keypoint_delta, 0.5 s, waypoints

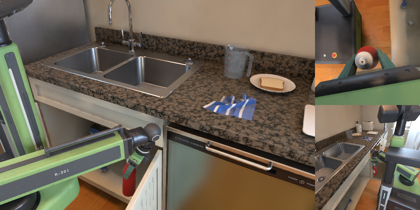R -130 820 794, -42 91 5, 33 10 94, 56. Camera 1417, 0 51 86, 100 0 0

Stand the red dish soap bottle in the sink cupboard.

R479496524512506501467485501
